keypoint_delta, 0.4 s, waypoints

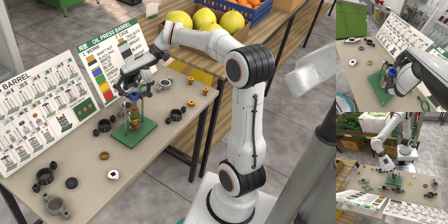R -88 774 926, 0 97 -26, -100 1 4, 20, tips 24 38 155, 24 96 156, 9 64 89, -14 61 79, -31 59 73. Base. Camera 959, 4 67 74, 100 -6 0

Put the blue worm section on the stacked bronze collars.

R500508500484500501514500500t502516494i502485494m500500500r500501499l501500500 B500500500
